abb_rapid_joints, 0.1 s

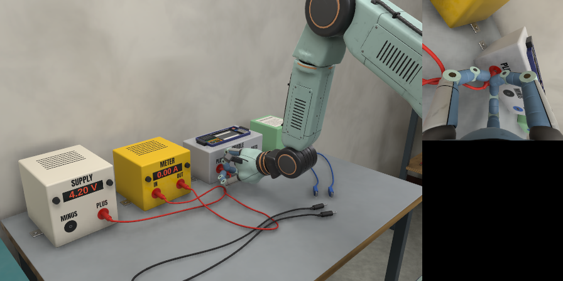R joints 9 47 117 -13 -58 63, 613 -59 43, 91 4 -42, 25 -85 46, 4, tips 0 -13 134, 2 2 126, -10 9 134. Torso joints 276. Base. Camera -104 636 514, 69 -62 -36, -67 -74 0
MoveAbsJ [9.1,47.5,116.5,-13.0,-57.5,62.7], vmax, fine, tool0;
g_MoveTo 4.0;
Set_thumb [0.0,-13.3,133.9];
Set_index [2.5,1.6,126.4];
Set_middle [-10.2,9.2,133.9];
Set_torso [276.4];
Set_base [0.0,0.0,0.0];

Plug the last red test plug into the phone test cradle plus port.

MoveAbsJ [9.1,50.0,116.1,-12.4,-64.2,61.7], vmax, fine, tool0;
g_MoveTo 0.0;
Set_thumb [0.0,-2.3,125.9];
Set_index [-1.5,-0.4,124.4];
Set_middle [2.8,-1.8,122.9];
